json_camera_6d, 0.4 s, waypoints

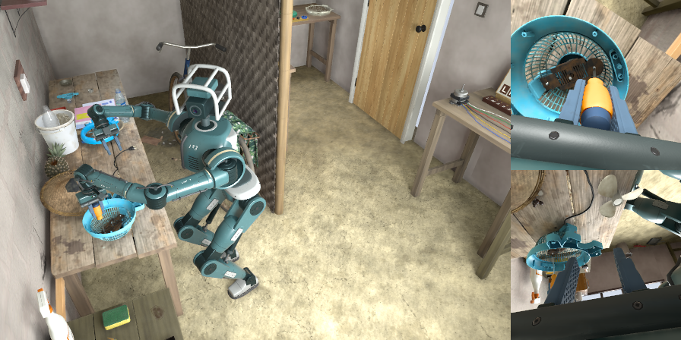R -690 -96 1917, 42 91 6, 80 -40 45, 46. L -667 181 1659, 2 80 59, -79 38 -49, 28. Base. Camera 1349, -1 -79 -62
{"right": {"position": [-0.690, -0.096, 1.917], "rotation": [-0.431, 0.137, 0.892, 0.798, -0.403, 0.448], "gripper": 0.046}, "left": {"position": [-0.667, 0.181, 1.659], "rotation": [0.618, 0.454, -0.641, -0.786, 0.383, -0.486], "gripper": 0.028}, "base": [0.000, 0.000, 0.000]}

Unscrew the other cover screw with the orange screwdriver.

{"right": {"position": [-0.691, -0.096, 1.917], "rotation": [-0.430, 0.137, 0.893, 0.799, -0.403, 0.446], "gripper": 0.046}, "left": {"position": [-0.664, 0.185, 1.668], "rotation": [0.998, -0.034, -0.050, -0.018, 0.627, -0.779], "gripper": 0.000}, "base": [0.000, 0.000, 0.000]}
